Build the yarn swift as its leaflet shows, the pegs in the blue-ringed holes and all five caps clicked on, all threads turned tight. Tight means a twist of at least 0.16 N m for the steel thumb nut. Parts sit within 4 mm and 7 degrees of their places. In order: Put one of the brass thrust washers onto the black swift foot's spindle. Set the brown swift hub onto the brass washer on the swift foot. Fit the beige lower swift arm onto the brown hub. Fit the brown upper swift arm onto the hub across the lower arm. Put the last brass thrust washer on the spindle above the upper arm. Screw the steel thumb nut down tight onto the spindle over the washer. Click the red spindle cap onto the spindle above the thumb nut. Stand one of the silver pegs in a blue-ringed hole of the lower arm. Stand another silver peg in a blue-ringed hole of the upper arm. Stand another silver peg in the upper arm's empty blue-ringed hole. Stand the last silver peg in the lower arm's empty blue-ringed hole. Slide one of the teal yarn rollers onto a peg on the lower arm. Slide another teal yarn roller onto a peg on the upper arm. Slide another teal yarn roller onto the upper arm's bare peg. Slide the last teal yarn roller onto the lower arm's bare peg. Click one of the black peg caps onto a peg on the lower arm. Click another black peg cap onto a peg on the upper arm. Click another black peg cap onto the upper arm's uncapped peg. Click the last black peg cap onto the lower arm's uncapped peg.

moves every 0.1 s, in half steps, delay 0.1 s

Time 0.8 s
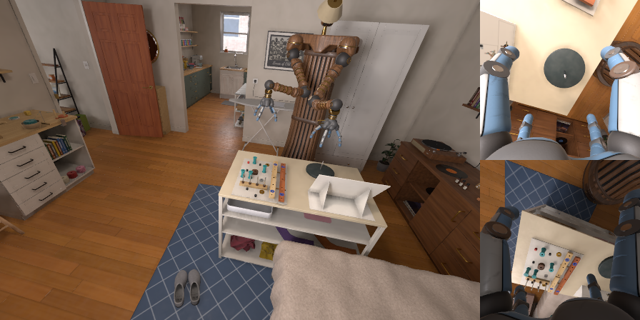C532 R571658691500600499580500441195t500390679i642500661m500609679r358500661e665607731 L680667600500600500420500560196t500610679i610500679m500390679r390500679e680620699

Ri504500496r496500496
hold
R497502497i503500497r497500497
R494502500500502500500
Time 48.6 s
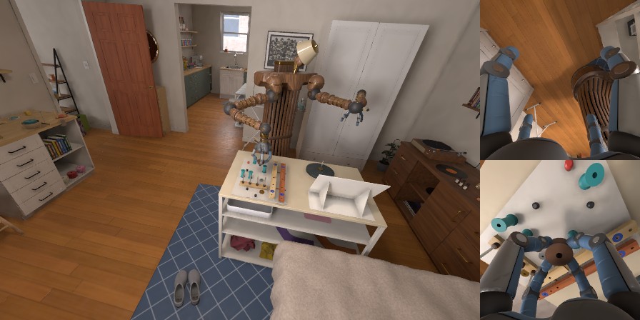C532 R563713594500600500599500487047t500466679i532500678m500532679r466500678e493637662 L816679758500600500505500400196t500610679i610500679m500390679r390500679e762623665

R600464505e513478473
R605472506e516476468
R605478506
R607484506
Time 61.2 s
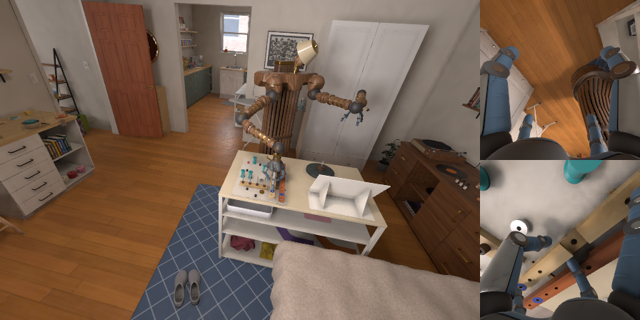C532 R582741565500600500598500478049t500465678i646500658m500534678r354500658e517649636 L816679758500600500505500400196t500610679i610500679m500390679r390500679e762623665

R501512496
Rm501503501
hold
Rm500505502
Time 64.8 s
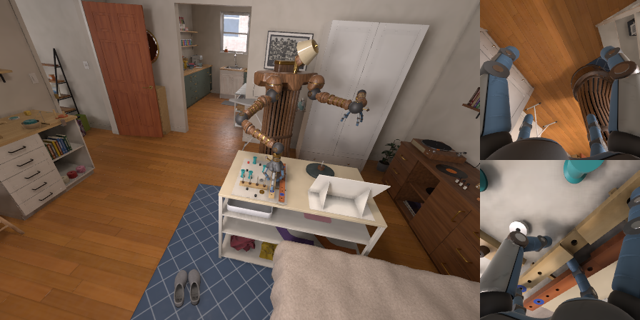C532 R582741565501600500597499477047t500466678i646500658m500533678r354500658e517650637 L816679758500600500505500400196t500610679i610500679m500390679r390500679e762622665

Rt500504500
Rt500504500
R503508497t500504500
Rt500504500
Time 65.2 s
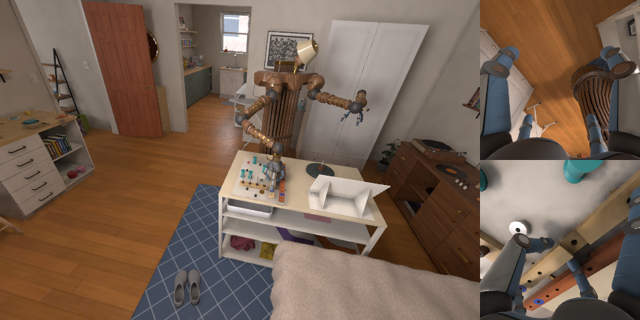C532 R582741565501600500597499477042t500472678i646500658m500533678r354500658e517650637 L816679758500600500505500400196t500610679i610500679m500390679r390500679e762622665

Rt500504500
Rt500504500
Rt500499500m500501501
Rt500510495i497500503m500486494r503500503
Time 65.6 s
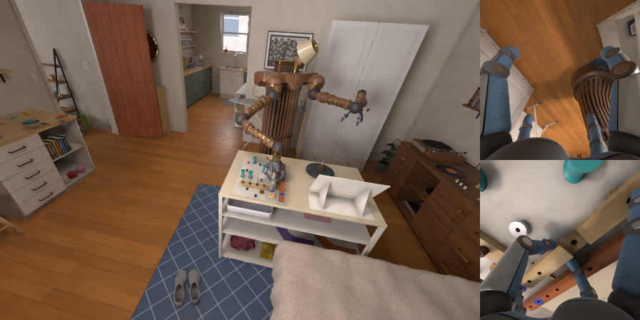C532 R582741565501600500597499477038t500475679i646500658m500533678r354500658e517650637 L816679758500600500505500400196t500610679i610500679m500390679r390500679e762622665

Rt500520488i492500506m500471484r508500506
Rt500528482m500462475
Rt500526483i492500506m500463477r508500506
Rt500526483i492500506r508500506
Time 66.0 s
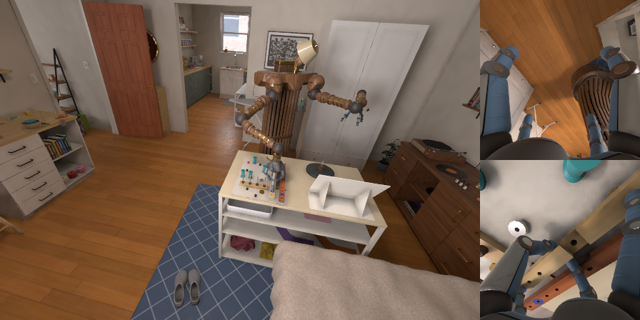C532 R582741565501600500597499477033t500477678i640500662m500530677r359500662e517650637 L816679758500600500505500400196t500610679i610500679m500390679r390500679e762622665

hold
hold
R500488497e469470517
R503468497
R514442500
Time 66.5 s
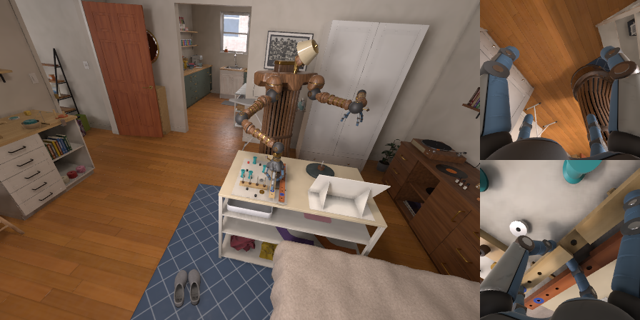C532 R582738565500600500597499478033t500477678i639500663m500530677r360500662e516647636 L816679758500600500505500400196t500610679i610500679m500390679r390500679e762623665

R525424506501496501500
R547418510501488501500e476438504
R565422517501480501500
R579432520503474500500
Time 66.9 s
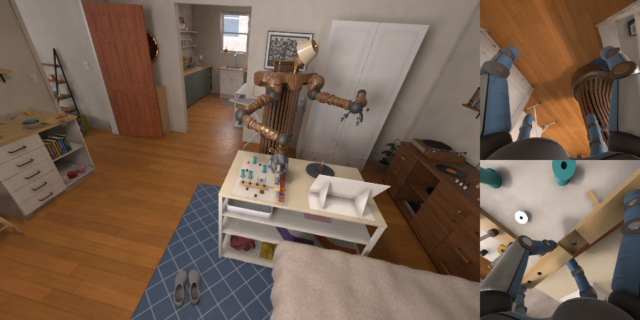C532 R591721568499600499599500486033t500477678i639500663m500530677r360500662e517638632 L816679758500600500505500400196t500610679i610500679m500390679r390500679e762623665

R585444523501470499500
R586456525501466499500e507460487
R583462525503464500500e514462483
R585468523503462500500e517468483
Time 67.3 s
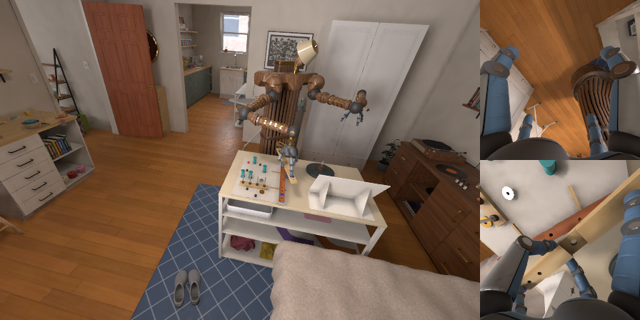C532 R609710575500600500599501511033t500477678i639500663m500530677r360500662e525632625 L816679758500600500505500400196t500610679i610500679m500390679r390500679e762623665

R586472525501462499500e520472483
R586476525501462499500e520468483
R586478525500462500500
R589480525500462500500
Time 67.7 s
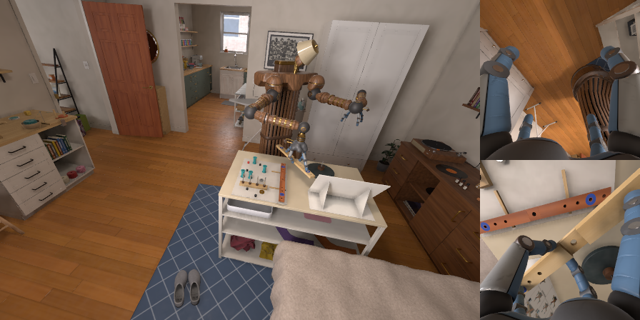C532 R628704581499600499592501539033t500477678i639500663m500530677r360500662e536629618 L816679758500600500505500400196t500610679i610500679m500390679r390500679e762623665

R589480525501464499500
R586480525501464499500e535476482
R586480525501462499500e543470480
R588480526501462499500e545468480
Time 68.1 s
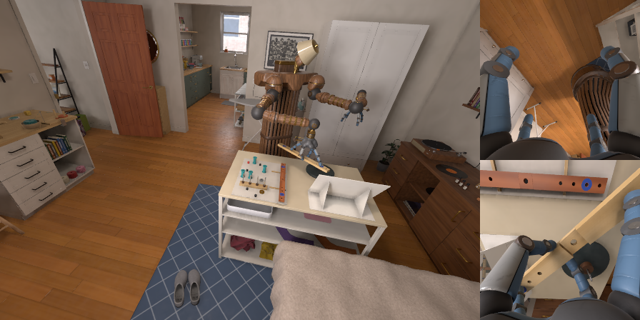C532 R647699587500600500577500564033t500477678i639500663m500530677r360500662e550626612 L816679758500600500505500400196t500610679i610500679m500390679r390500679e762622665

R586480525501464499500
R582482523500466500500
R578482522500468500500
R575484522501470499500e545476489
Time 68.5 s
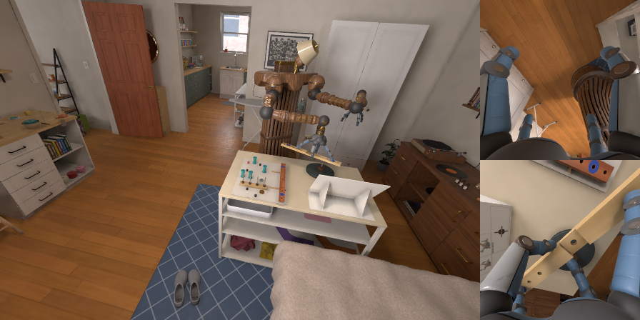C532 R665694593500600500557500582033t500477678i639500663m500530677r360500662e565624607 L816680758500600500505500400196t500610679i610500679m500390679r390500679e762622665

R573488520501472499500e544472490
R576490520500474500500e552472490
R579492523500478500500e552480493
R580494522500482500500e557480495
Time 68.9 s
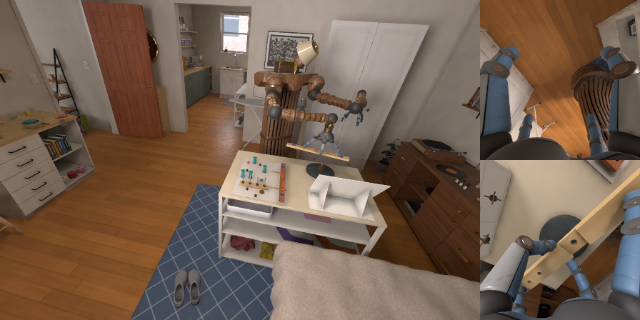C532 R682692598500600500540500592033t500477678i639500663m500530677r360500662e581622605 L816680758500600500505500400196t500610679i610500679m500390679r390500679e762623665

R580498522500486500500e562482498
R580510525501492499500e562490500
R579516523500496497500e558490502
R562534517
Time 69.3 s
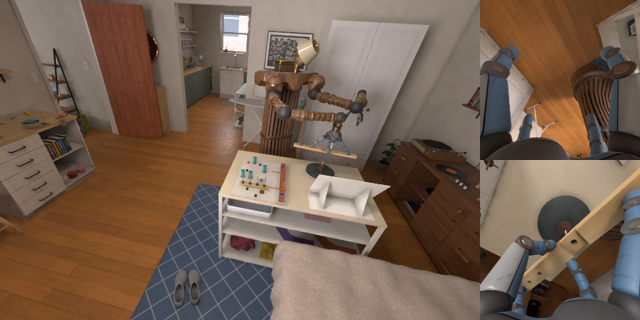C532 R699692604500600500533500595033t500477678i639500663m500530677r360500662e597623605 L816679758500600500505500400196t500610679i610500679m500390679r390500679e762622665

R544544510
R525540503
R510538501
R501528499
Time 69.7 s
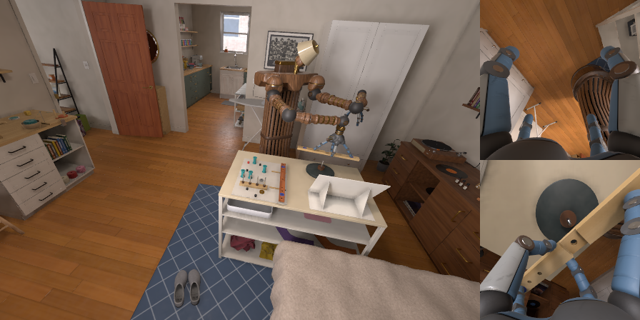C532 R705701606500600500533500595033t500477678i639500663m500530677r360500662e603628606 L816680758500600500505500400196t500610679i610500679m500390679r390500679e762623665

R501518496
R501510496
R501506496
R500504497
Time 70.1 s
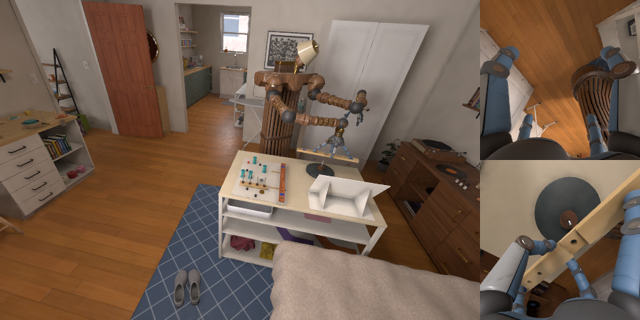C532 R706703606500600500533500595033t500477678i639500663m500530677r360500662e603630606 L816680758500600500505500400196t500610679i610500679m500390679r390500679e762623665

hold
R500502497501500501500
hold
hold
hold
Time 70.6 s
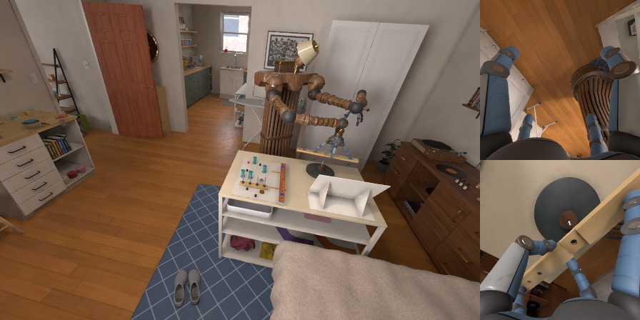C532 R705704606500600500533500595033t500477678i639500663m500530677r360500662e604630606 L816680758500600500505500400196t500610679i610500679m500390679r390500679e762623665

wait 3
R496514493
R487526490e477492497
R485536487499500501500e475494497
R486538489e477498497
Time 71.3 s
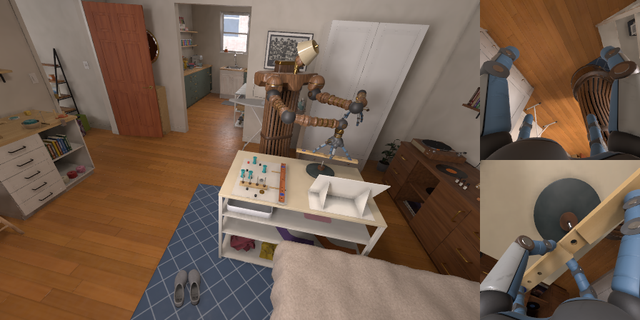C532 R704707605500600500533500595033t500477678i639500663m500530677r360500662e602631606 L816679758500600500505500400196t500610679i610500679m500390679r390500679e762622665

R492536494e480498497
R497528494
R501522496
R501518496
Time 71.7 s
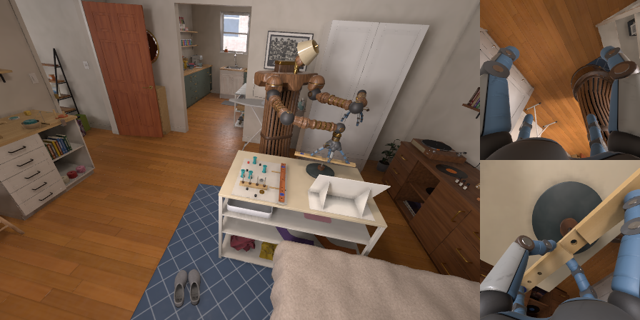C532 R702714604499600499533501595033t500477678i639500663m500530677r360500662e601634606 L816680758500600500505500400196t500610679i610500679m500390679r390500679e762623665

R500516497
R500516497
R500520497
R501524496
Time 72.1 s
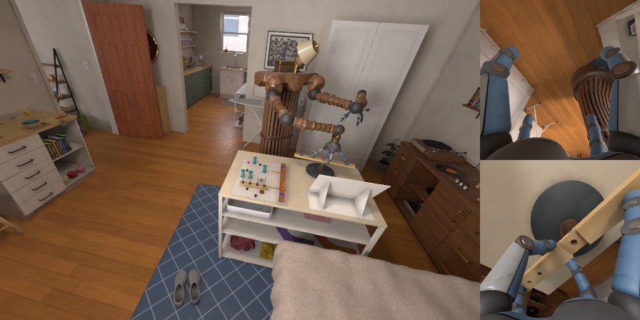C532 R702717605499600499533501595033t500477678i639500663m500530677r360500662e601636607 L816680758500600500505500400196t500610679i610500679m500390679r390500679e762623665

R501526496
R501526496
R500524497
R500520497
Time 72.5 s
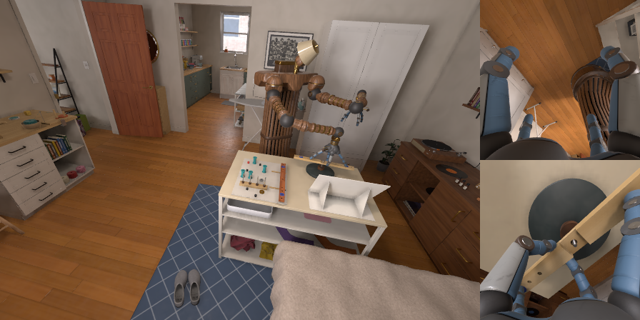C532 R702723604499600499533501595033t500477678i639500663m500530677r360500662e602639607 L816680758500600500505500400196t500610679i610500679m500390679r390500679e762623665

R503520494
R504524493
R503522492e492490497
R503518492e489490497
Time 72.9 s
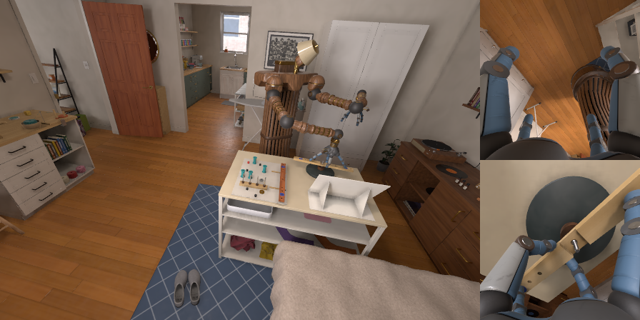C532 R702727604499600499533501595033t500477678i639500663m500530677r360500662e602641608 L816680758500600500505500400196t500610679i610500679m500390679r390500679e762623665

R503514494e487486496
R501514493500500500500
hold
hold
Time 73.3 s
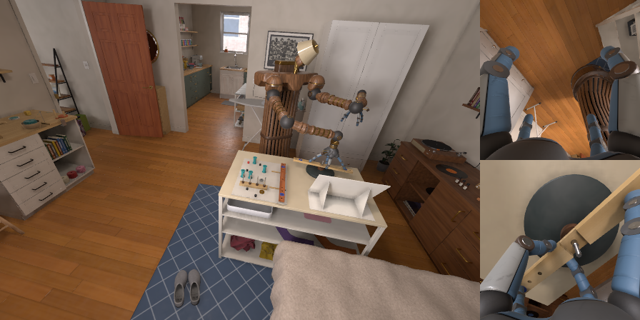C532 R702729604499600500533501594033t500477677i640501663m500530677r360500662e603642608 L816680758500600500505500400196t500610679i610500679m500390679r390500679e762623665

R501504493
hold
Rt500520488i494500504m498472484r505500504
R503506494t500507497i498500501m499490496r502500501
Rt500499500i500499500m500501500r501500500
Rt500499500i500500501r500500499
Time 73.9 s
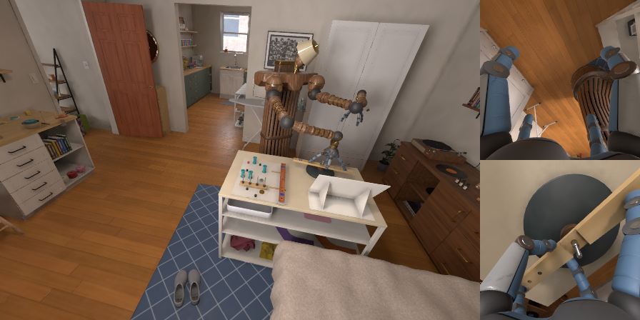C532 R702730604499600500533501594036t500476678i640501662m501531678r360500662e603642608 L816680758500600500505500400196t500610679i610500679m500390679r390500679e762623665

R501502493t500498499m500501499r500500501
Rt500498499i499500501m500501499r499500500
R501500496t500493500i497500502m499505500
Rt500489501i497499502m499509501r498500498
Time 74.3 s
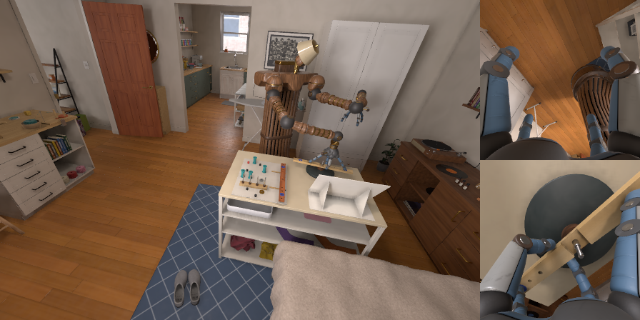C532 R702729604499600499533501594043t500472677i638501664m501534677r359500662e603642608 L816680758500600500505500400196t500610679i610500679m500390679r390500679e762623665

Rt500490501i507499493r496500496
Rt500494501i511499491m500503501r496500496
Ri512500489m500499501r497500498
Rt500499500i507500493m500497500r498500499
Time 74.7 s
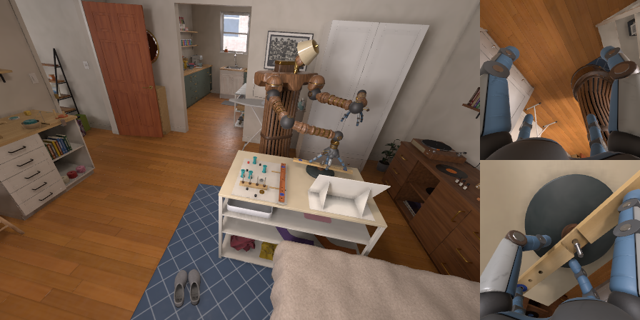C532 R702729604499600499533501594059t500462679i643500661m500541679r355500658e603642608 L816680758500600500505500400196t500610679i610500679m500390679r390500679e762623665

R500502497t500499500i505500496m500498500
R500488497i503500497
R501470496i503500497
R494448491
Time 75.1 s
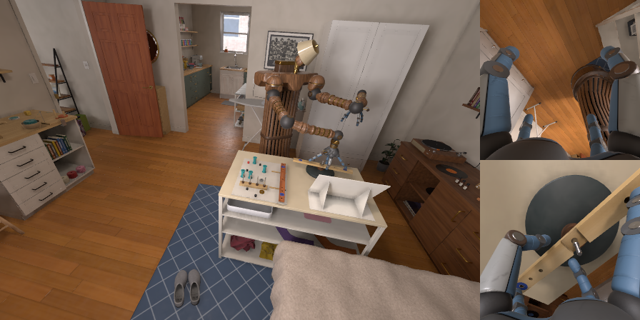C532 R702726604499600499533501594058t500461679i645500658m500539679r354500658e603640607 L816680758500600500505500400196t500610679i610500679m500390679r390500679e762622665

R483434489500502500500
R458440477500508500500e439448487
R432460466503514500500e417456490
R415476457503524500500e404468494
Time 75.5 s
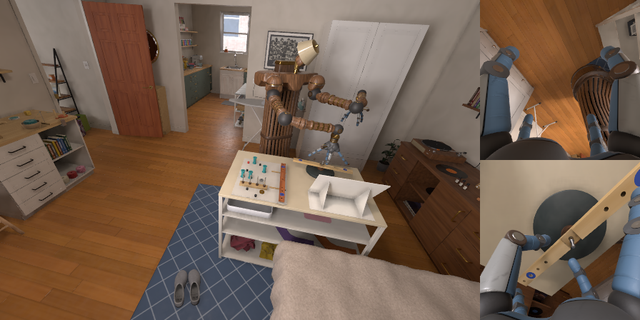C532 R693713600499600499538501592058t500461679i646500658m500539679r354500658e593633606 L816680758500600500505500400196t500610679i610500679m500390679r390500679e762622665

R415488457503532500500e401480499
R424496460501536501500e408482504
R431500464501538501500e421482505
R437504467501538501500e421484508
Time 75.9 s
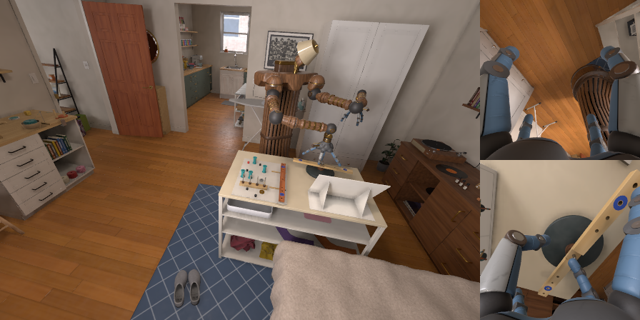C532 R676710592500600500561501579058t500461679i646500658m500539679r354500658e577632606 L816679758500600500505500400196t500610679i610500679m500390679r390500679e762622665

R437504467500538500500e421490511
R435504466500536500500e425488512
R435506466501536501500e426484514
R437508467501538501500
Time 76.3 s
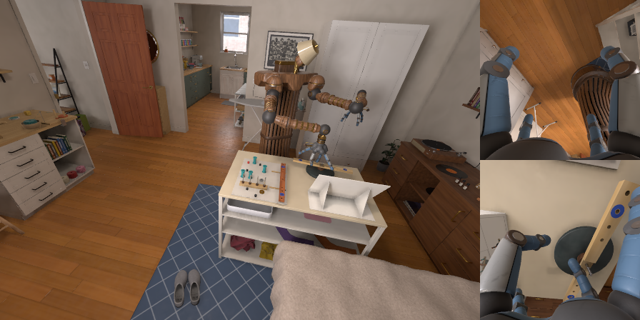C532 R661711585499600500581501559058t500461679i646500658m500539679r354500658e564633608 L816679758500600500505500400196t500610679i610500679m500390679r390500679e762622665

R437508467500538500500
R437508467500538500500
R437508467500536500500e425490524
R435508466500536500500e428484524
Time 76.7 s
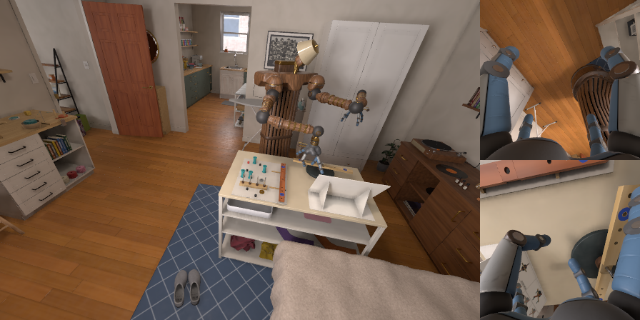C532 R647712579500600500594500533058t500461679i646500658m500539679r354500658e553634611 L816679758500600500505500400196t500610679i610500679m500390679r390500679e762622665

R435508466500536500500e429486525
R441508469500536500500e429490528
R445508470500534500500e436490526
R445508470501530501500e439488527
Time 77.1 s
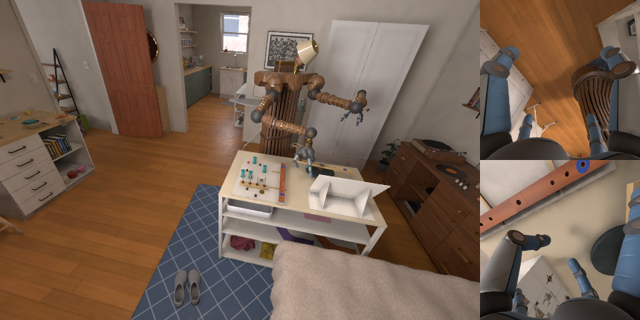C532 R634713573500600500600500506058t500461679i646500658m500539679r354500658e544635615 L816679758500600500505500400196t500610679i610500679m500390679r390500679e762623665

R445510470501528501500e440492528
R446510471500526500500e439490529
R445512470500522500500e436488532
R439512467500518500500
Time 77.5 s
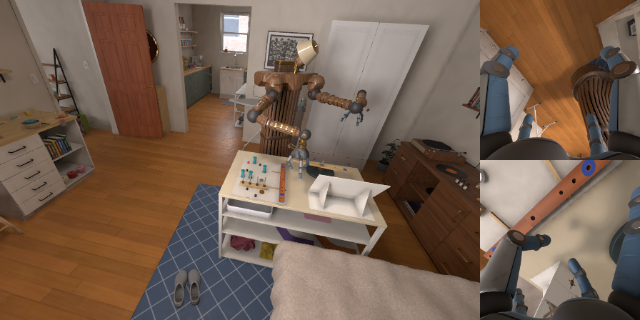C532 R621714567500600500599500486058t500461679i646500658m500539679r354500658e537636619 L816679758500600500505500400196t500610679i610500679m500390679r390500679e762623665

R432514466500516500500
R428520464500510500500
R425526461e440492536
R438534466499502501500e446492534
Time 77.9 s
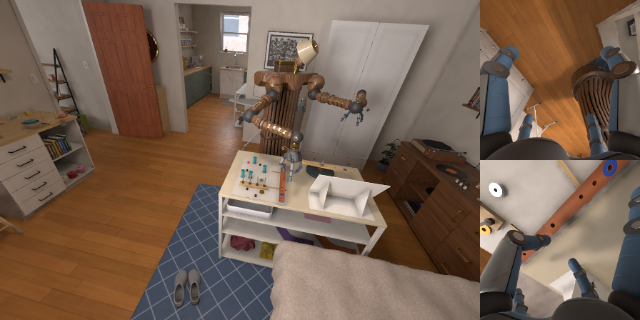C532 R605718560500600501598500478058t500461679i646500658m500539679r354500658e530637623 L816679758500600500505500400196t500610679i610500679m500390679r390500679e762622665

R455540474
R476542487
R493538493500500500500
R501532496
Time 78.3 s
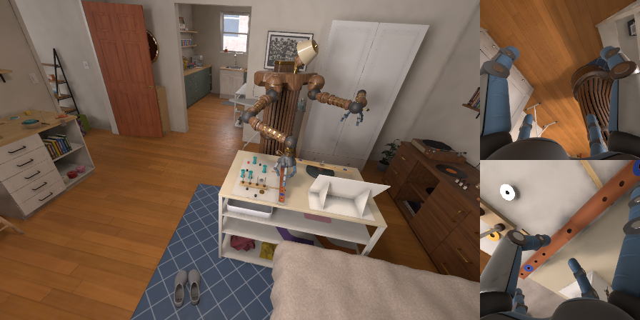C532 R599726557500600500598500478058t500461679i646500658m500539679r354500658e529641625 L816679758500600500505500400196t500610679i610500679m500390679r390500679e762623665

R501522496
R501512496
R501508496
hold
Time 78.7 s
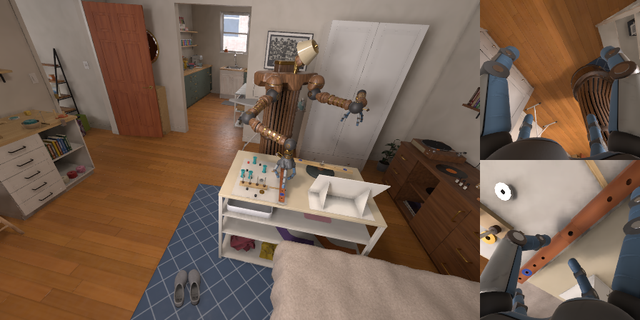C532 R599729557500600500598500478058t500461679i646500658m500539679r354500658e529643625 L816679758500600500505500400196t500610679i610500679m500390679r390500679e762623665

R501506496
hold
hold
R503514497
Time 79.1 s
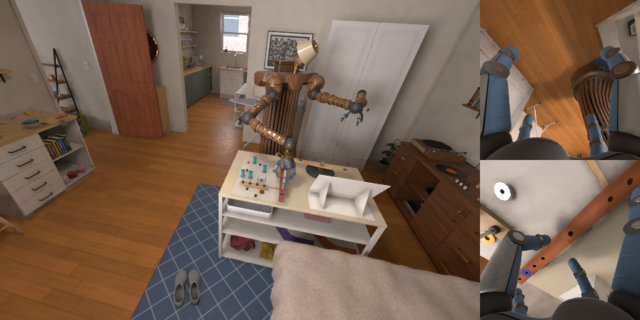C532 R599729557500600500598500478058t500461679i646500658m500539679r354500658e529643625 L816679758500600500505500400196t500610679i610500679m500390679r390500679e762623665

R503526497
R503536497e472500520
R500542497e473502518
R500538497e472504520
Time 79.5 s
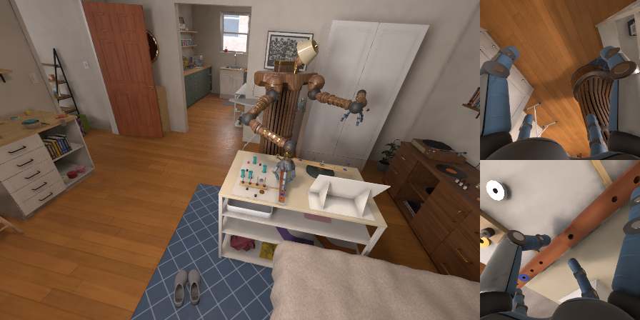C532 R599735557500600500598500478058t500461679i646500658m500539679r354500658e531646625 L816679758500600500505500400196t500610679i610500679m500390679r390500679e762622665

R501530496e470498518
R501524496e470496518
R501520496
R501514496
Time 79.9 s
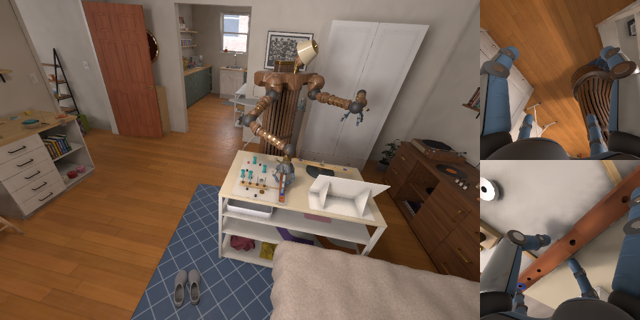C532 R599740557500600500598500478058t500461679i646500658m500539679r354500658e531648625 L816679758500600500505500400196t500610679i610500679m500390679r390500679e762622665

R501512496
hold
hold
hold
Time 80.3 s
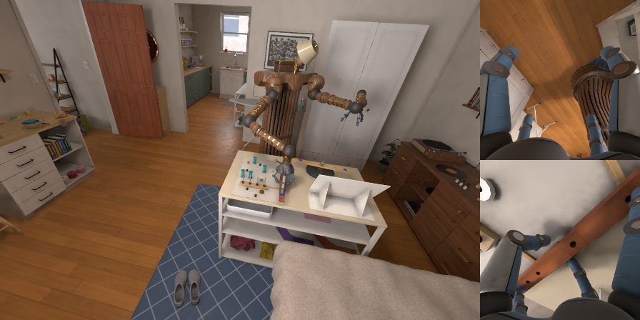C532 R599741557500600500598500478058t500461679i646500658m500539679r354500658e532649625 L816679758500600500505500400196t500610679i610500679m500390679r390500679e762623665

hold
Rt500502500m500498500
Rt500504500m500496500
Rt500504500m500496500
Rt500504500m500496500
Rt500504500m500496500
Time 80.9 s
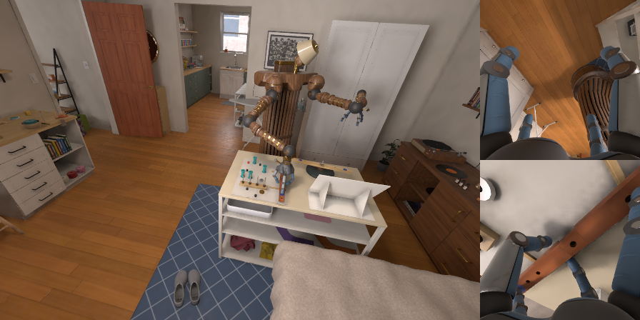C532 R599741557500600500598500478050t500466679i646500658m500535679r354500658e532649625 L816679758500600500505500400196t500610679i610500679m500390679r390500679e762623665

Rt500504500m500496500
Rt500504500m500495500
Rt500504500m500495500
Rt500504500m500495500
